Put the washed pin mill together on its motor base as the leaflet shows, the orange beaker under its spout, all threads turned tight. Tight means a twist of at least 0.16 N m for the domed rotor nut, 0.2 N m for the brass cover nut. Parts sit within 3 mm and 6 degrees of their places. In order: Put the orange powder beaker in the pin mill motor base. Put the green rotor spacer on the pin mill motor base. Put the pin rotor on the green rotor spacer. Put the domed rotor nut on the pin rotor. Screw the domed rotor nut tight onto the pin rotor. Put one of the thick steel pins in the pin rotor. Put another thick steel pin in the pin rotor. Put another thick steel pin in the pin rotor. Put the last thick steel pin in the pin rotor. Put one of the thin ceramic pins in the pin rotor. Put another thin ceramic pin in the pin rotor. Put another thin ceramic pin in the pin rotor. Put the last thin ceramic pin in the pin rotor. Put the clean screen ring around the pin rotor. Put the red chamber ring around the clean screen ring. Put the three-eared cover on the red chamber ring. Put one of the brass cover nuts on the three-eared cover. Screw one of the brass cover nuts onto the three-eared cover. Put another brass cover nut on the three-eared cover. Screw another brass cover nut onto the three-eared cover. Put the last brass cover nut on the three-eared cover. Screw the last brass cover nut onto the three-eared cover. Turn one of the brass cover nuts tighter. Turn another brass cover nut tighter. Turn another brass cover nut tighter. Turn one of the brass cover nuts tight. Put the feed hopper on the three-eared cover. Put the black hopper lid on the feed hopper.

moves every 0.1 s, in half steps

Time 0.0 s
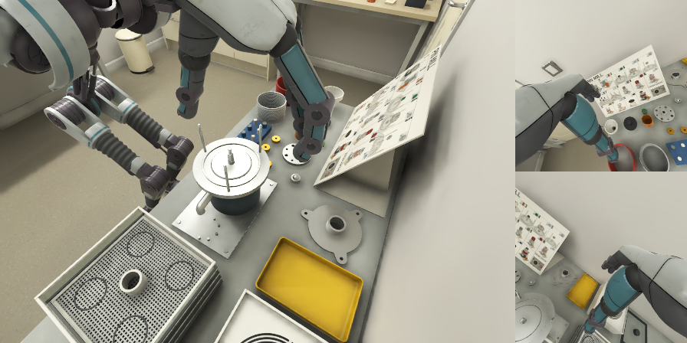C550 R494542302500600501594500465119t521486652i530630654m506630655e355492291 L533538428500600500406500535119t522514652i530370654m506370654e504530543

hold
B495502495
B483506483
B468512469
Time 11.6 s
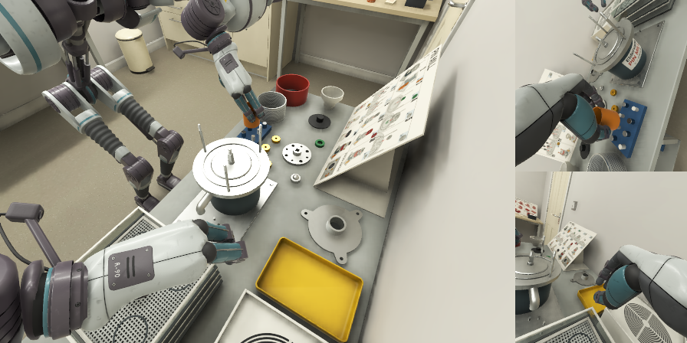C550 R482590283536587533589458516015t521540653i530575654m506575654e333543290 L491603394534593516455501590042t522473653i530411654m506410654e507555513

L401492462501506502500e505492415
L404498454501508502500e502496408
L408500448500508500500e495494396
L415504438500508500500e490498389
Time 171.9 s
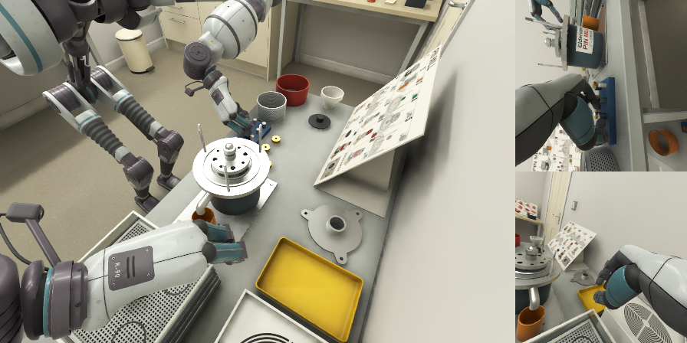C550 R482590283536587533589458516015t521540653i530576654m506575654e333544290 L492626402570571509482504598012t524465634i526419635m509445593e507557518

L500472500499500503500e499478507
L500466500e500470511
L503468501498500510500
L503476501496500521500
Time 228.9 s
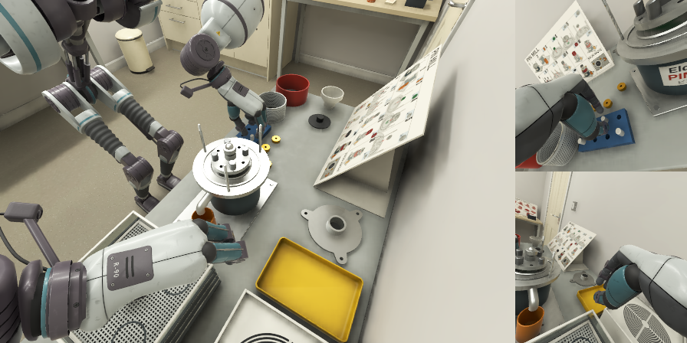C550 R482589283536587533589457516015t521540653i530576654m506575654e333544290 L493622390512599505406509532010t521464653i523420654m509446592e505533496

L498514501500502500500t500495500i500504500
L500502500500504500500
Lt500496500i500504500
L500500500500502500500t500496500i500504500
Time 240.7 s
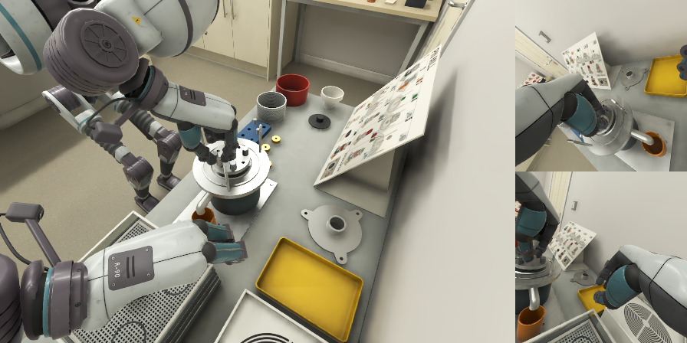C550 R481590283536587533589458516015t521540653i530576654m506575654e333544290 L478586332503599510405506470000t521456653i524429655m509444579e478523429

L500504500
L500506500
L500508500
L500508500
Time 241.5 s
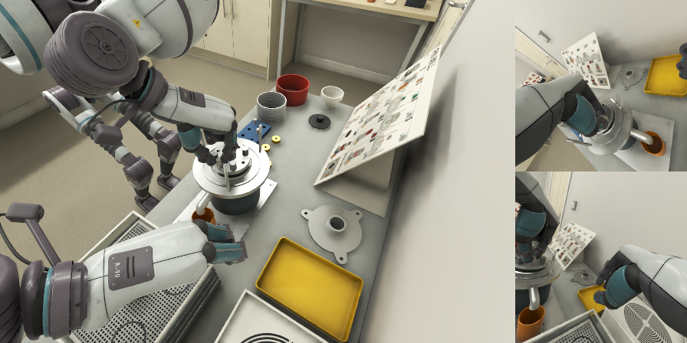C550 R481590283536587533589458516015t521540653i530576654m506575654e333544290 L478587332503599510405506470000t521455653i524429655m509444579e478523429

hold
hold
L502500499
L502498499
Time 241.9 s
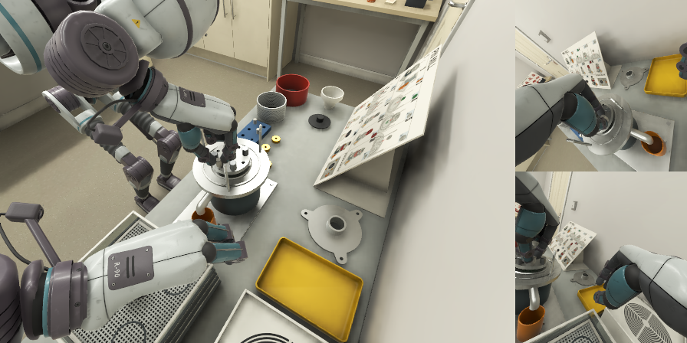C550 R481590283536587533589458516015t521540653i530576654m506575654e333544290 L478587332503599510405506470000t521455653i524429655m509444579e478523429

L500494500
L502494504
L502498506
L502502506
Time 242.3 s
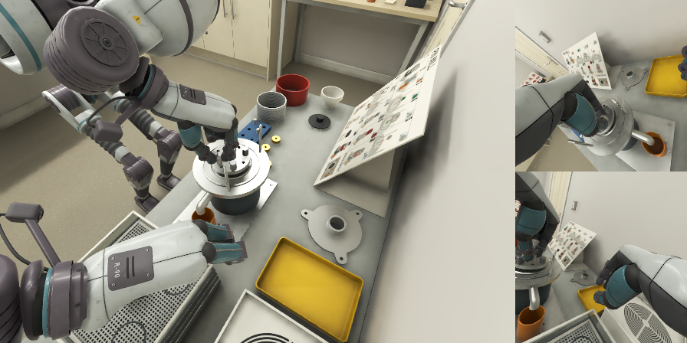C550 R481590283536587533589458516015t521540653i530576654m506575654e333544290 L478586333503599510405506470000t522456653i524429655m509444579e478523429

L501504502
L500506500
L500506500
L500506500
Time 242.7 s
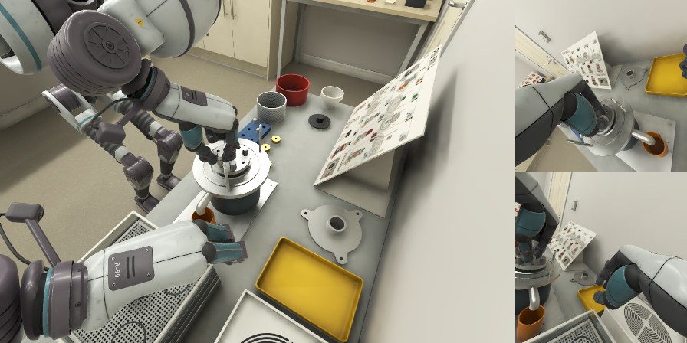C550 R481590283536587533589458516015t521540653i530576654m506575654e333544290 L478587333503599510405506470000t522455653i524429655m509444579e478523429

L500506500
L498508501
L498508501
hold
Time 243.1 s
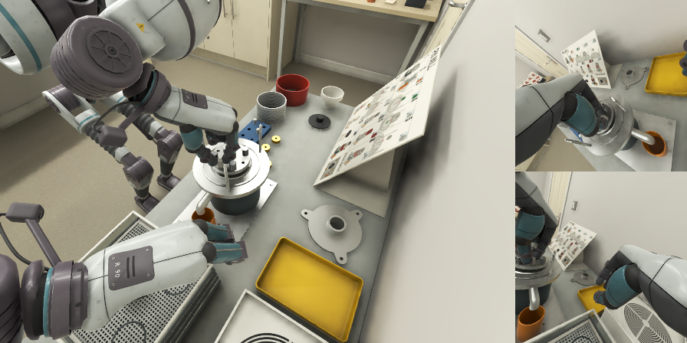C550 R482590283536587533589458516015t521540653i530576654m506575654e333544290 L478589333503599510405506470000t522455653i524429655m509444579e479524429

hold
L499500498
hold
hold
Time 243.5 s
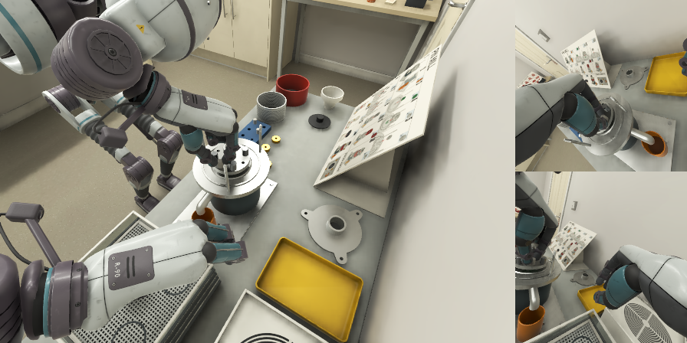C550 R482590283536587533589458516015t521540653i530576654m506575654e333544290 L478589333503599510405506470000t522455653i524429655m509444579e478524429

L500500500
hold
L500500500500502500500t501493498i501507498
L500500500500504500500t500499500i500501500
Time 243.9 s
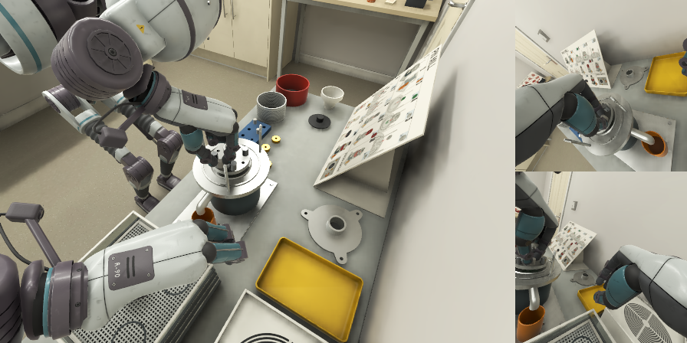C550 R482590283536587533589458516015t521540653i530576654m506575654e333544290 L478589333503599510405506470000t522456653i524429655m509444579e479524429

L498500501t500501500i500499500
L497500499500500500500
L495500498500496500500t500501500i500499500
hold
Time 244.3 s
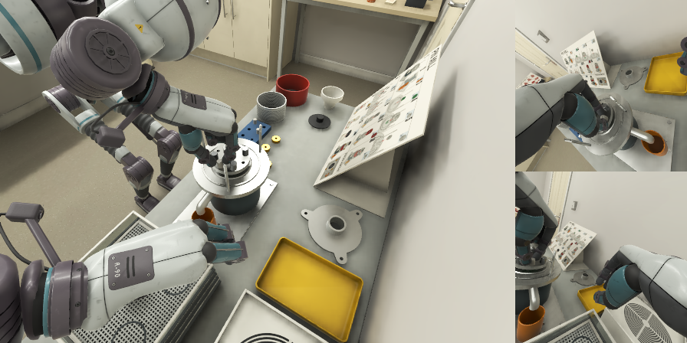C550 R481590283536587533589458516015t521540653i530576654m506575654e333544290 L478589333504599510405506471001t521457653i524427655m509444579e478524429

L497502499t500503500i499497500
L497502499500502500500
L499498498t501501500i500497499
L500494496
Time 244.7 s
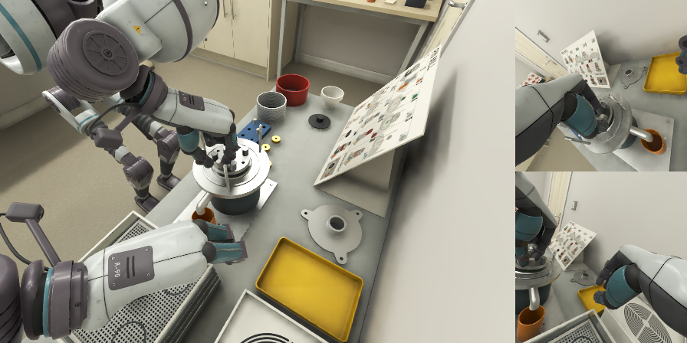C550 R481590283536587533589458516015t521540653i530576654m506575654e333544290 L477589333503599510405506471005t521460653i524424655m509444579e478524429

L499488494t500499500
L498484496i500501500
L500482500
Lt500501500i500500501m500501503
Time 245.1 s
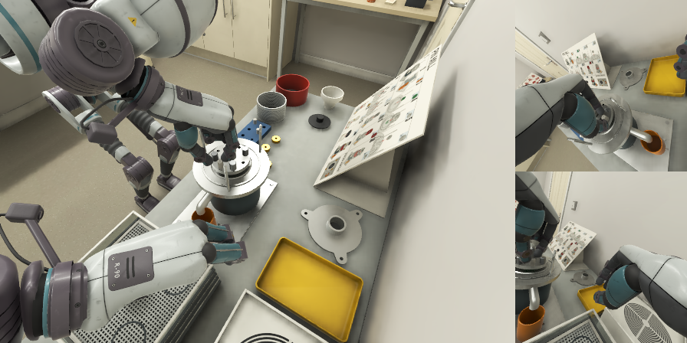C550 R481590283536587533589458516015t521540653i530576654m506575654e333544290 L477586332503599510405506471005t522459653i524424655m509444579e477523428

L500498500i500499500m500503505
Lm500501509
Lt500501500m500499506
L500494500m500500504
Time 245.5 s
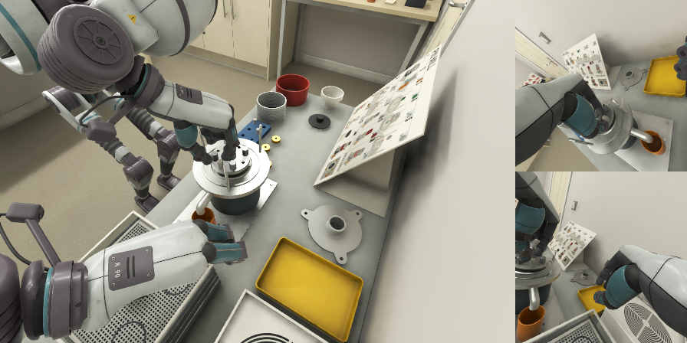C550 R482590283536587533589458516015t521540653i530576654m506575654e333544290 L477586332503599510405506471005t521460653i524423655m509446587e477523428

L500480500m500500503e495482504
L504468509t500503500i499497500
L511460526m499500503
L519464550497498499500m499500503e523460553
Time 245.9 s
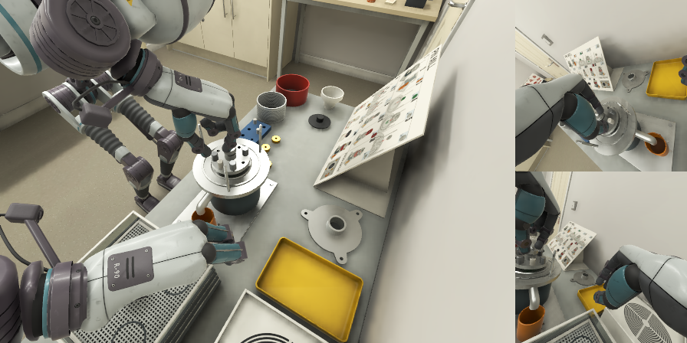C550 R481590283536587533589458516015t521540653i530576654m506575654e333544290 L478580334504599510405506471009t521463653i523421655m509446591e478519431

L525478579493496499500e525430579
L524500598490494496500e526426593
L517524606490492496500e535458594
L508548601490492496500e543494586
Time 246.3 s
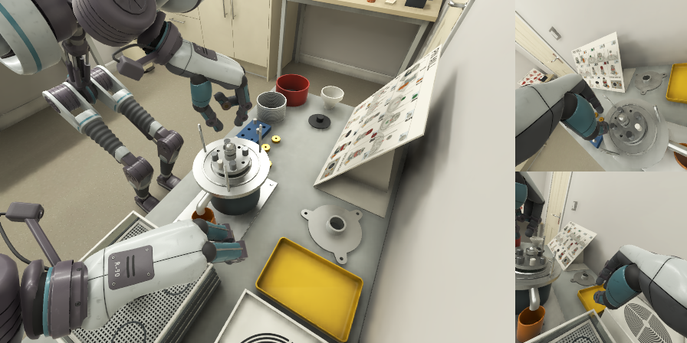C550 R481590284536587533589458516015t521540653i530576654m506575654e333544290 L482579353507600503406507467010t521463653i523420655m508446593e484507449

L502562592490492496500
L495572587491490493500
L490572585491490493500
L489570581491492495500e529528548
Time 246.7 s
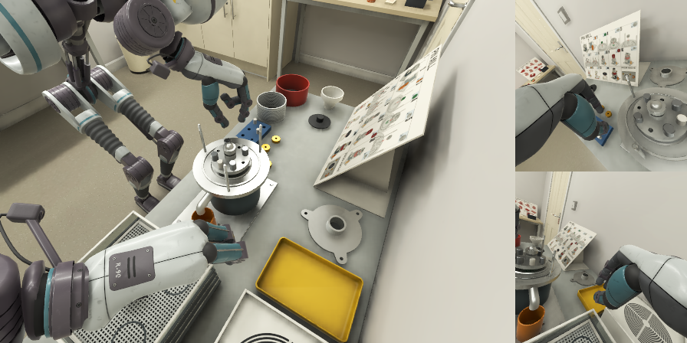C550 R482590283536587533589458516015t521540653i530576654m506575654e333544290 L482593371512599495409509460010t521463653i523420655m508446593e493511463

L491562576492494497500e521518543
L492550564495494498500e517516536
L495534550
L499522533
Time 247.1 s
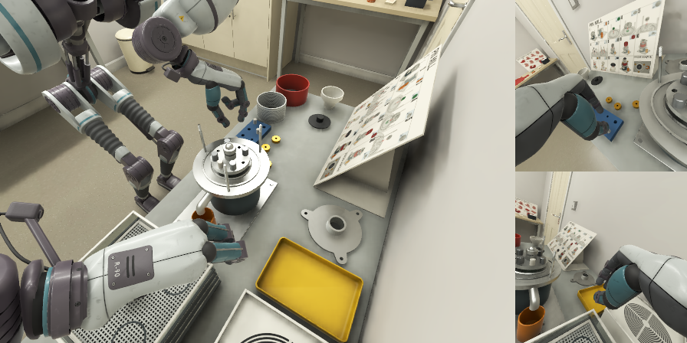C550 R481590284536587533589458516015t521540653i530576654m506575654e333544290 L481603384514599490410509456010t521463653i523420655m508446593e497515472

L500510515502500499500
hold
hold
hold
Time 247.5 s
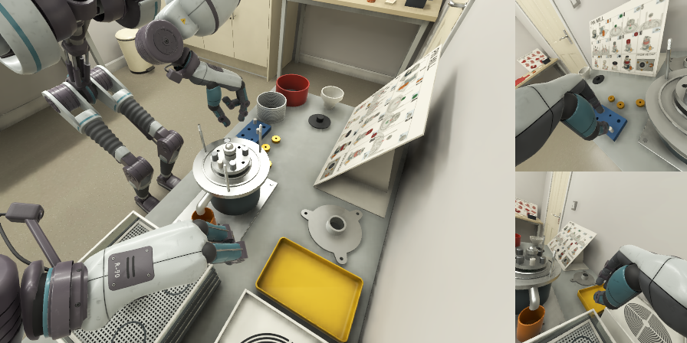C550 R481590283536587533589458516015t521540653i530576654m506575654e333544290 L481605387514599491410509456010t521463653i523420655m508446593e497516473

L501518502
L501538502500498500500
L499556503500496500500
L498560501e505532481
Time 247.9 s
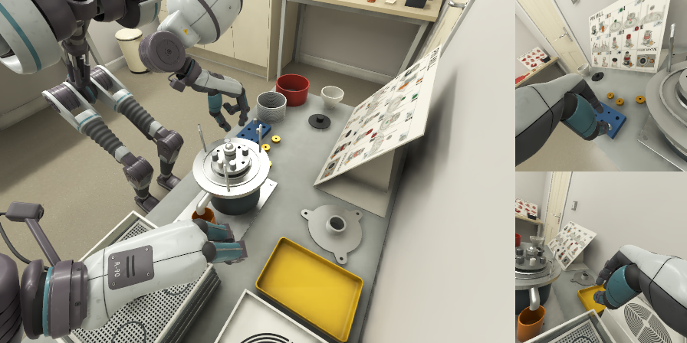C550 R481590283536587533589458516015t521540653i530576654m506575654e333544290 L481612387515599491411509455010t521463653i523420655m508446593e498520471

L498554501500498500500e504528483
L498540501e504524490
L501528502e505518496
L501520502t500499500i500501500e499508494
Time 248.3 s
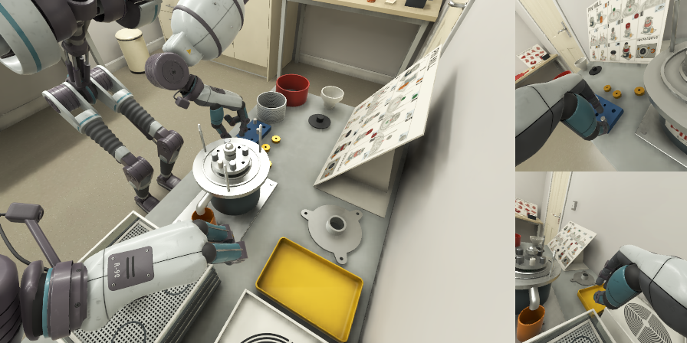C550 R481590283536587533589458516015t521540653i530576654m506575654e333544290 L480621387515599492412509454010t521463653i523420655m508446593e499525468

L500512500500502500500t500495500i500504500e503504501
L500504500500504500500e502502504
L500498500500504500500t500496500i500504500
Lt500497500i501504500
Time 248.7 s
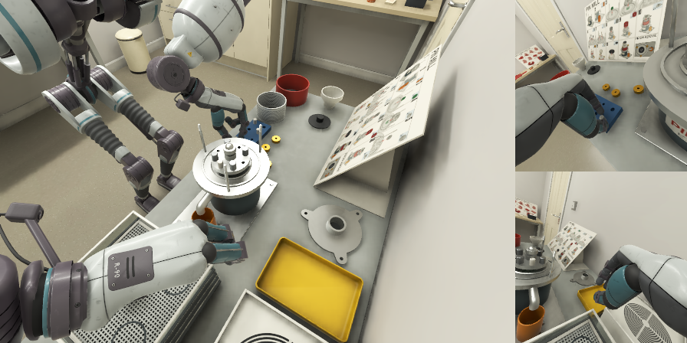C550 R481590283536587533589458516015t521540653i530576654m506575654e333544290 L480623387514599491411509456003t521459653i524424655m508446593e499526468

Lt500497500i501504500
Lt500497500i501504500
Lt500496500i500504500
Lt500498499i500503499
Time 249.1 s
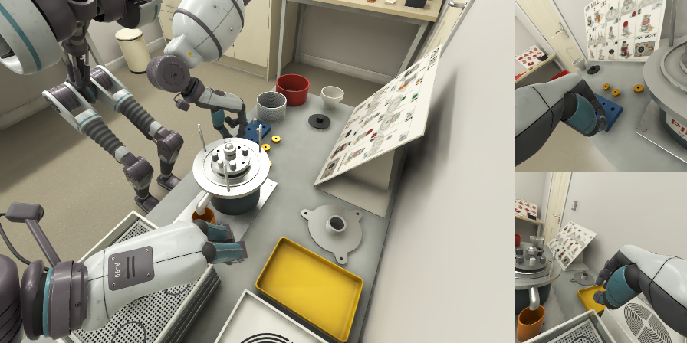C550 R481590283536587533589458516015t521540653i530576654m506575654e333544290 L480623387514599491411509456000t521456653i524427655m508446593e499526468

Lt501493497i501508497m500500497
Lt501488496i502512495m501501496
Lt501487496i502512496m501500496
Lm500500496
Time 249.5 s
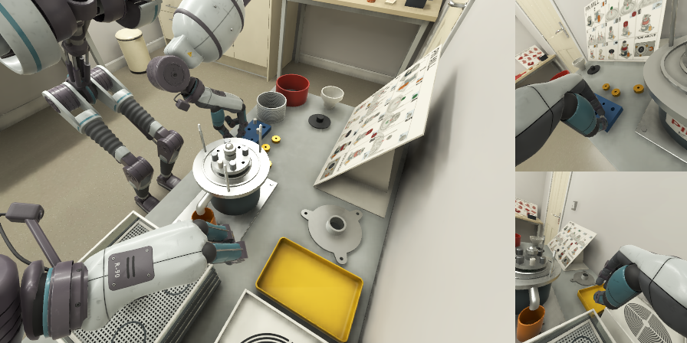C550 R482590283536587533589458516015t521540653i530576654m506575654e333544290 L480623387514599491411509456000t521456653i524429654m509446589e499526468

Lm500500496
Lt502488496m500500496
Lm500500496
L500498500
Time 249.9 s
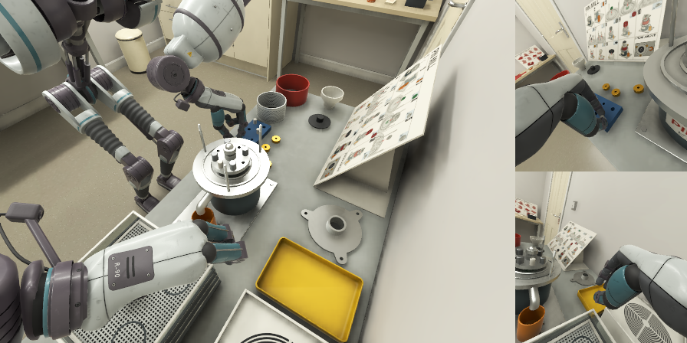C550 R481590283536587533589458516015t521540653i530576654m506575654e333544290 L480623387514599491411509456000t521455652i524429654m509446584e499526468

L500488500m500500496
L501474497
L502454490
L503438481m500498498e491464504
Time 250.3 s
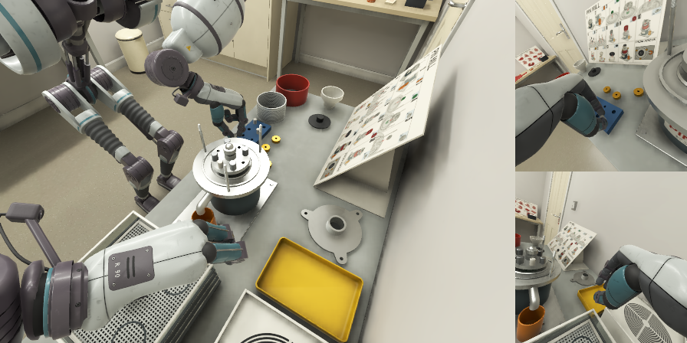C550 R482590283536587533589458516015t521540653i530576654m506575654e333544290 L481618386514599491410509456000t521455652i524429654m509446580e499523469

L506422467500504500500e485452500
L505412455500506500500e480448493
L504406444500508500500e477450488
L504408438500508500500e477456482
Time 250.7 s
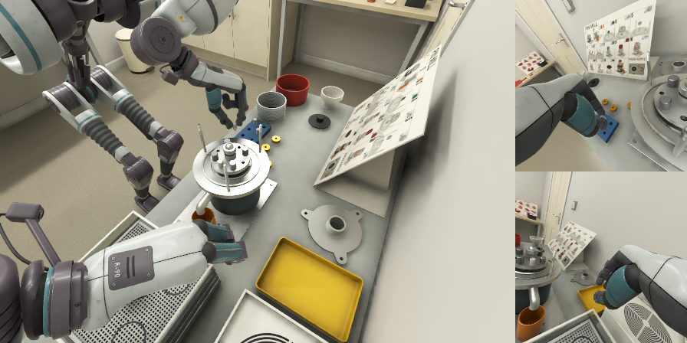C550 R481590283536587533589458516015t521540653i530576654m506575654e333544290 L481600378514599491409509460000t521455652i524429654m509444579e495513468

L503414431500508500500e476462473
L499420426500508500500e473466466
L493428418500508500500e470472454
L487440414499508498500e467476447
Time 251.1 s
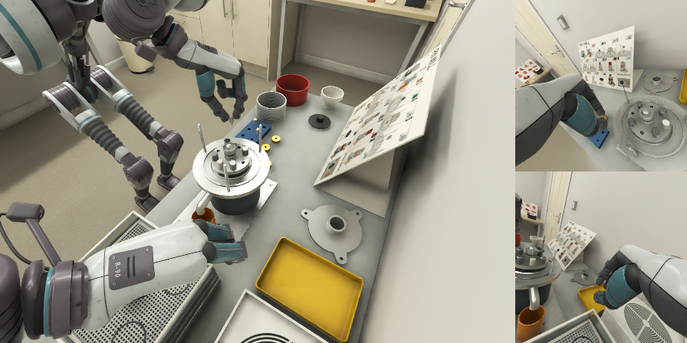C550 R482590284536588533589458516015t521540653i530576654m506575654e333544290 L481583362513599491407509465000t521455652i524429654m509444579e489506460

L480466413497508499500e466490436
L472496418497508499500e470506435
L475520441
L479536466
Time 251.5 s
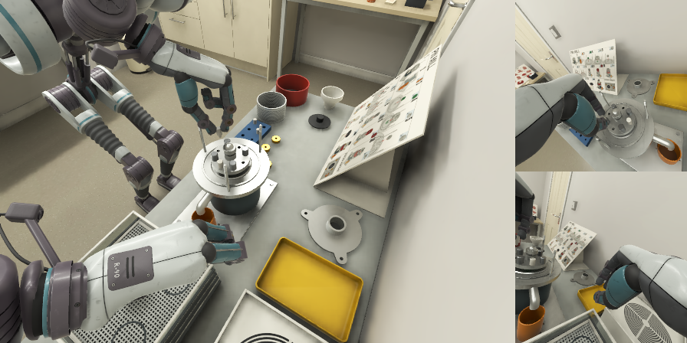C550 R481590283536587533589458516015t521540653i530576654m506575654e333544290 L476580346513599490405509470000t521455652i524429654m509444579e483506447

L490536487
L495528498500502500500
L499514503
hold
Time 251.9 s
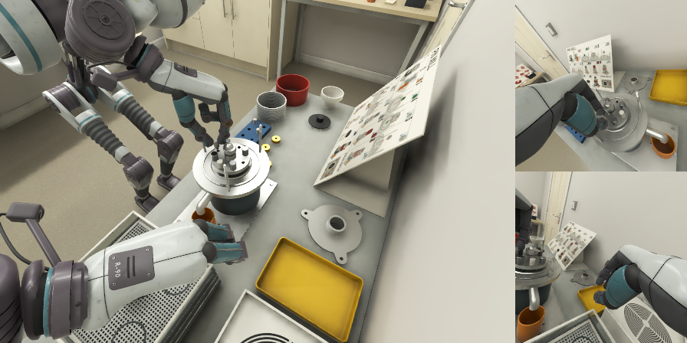C550 R482590283536587533589458516015t521540653i530576654m506575654e333544290 L475585344513599490405509470000t521455652i524429654m509444579e483509445

hold
hold
L502502499499500498500t503488497
L503502501500500496500
L501504502
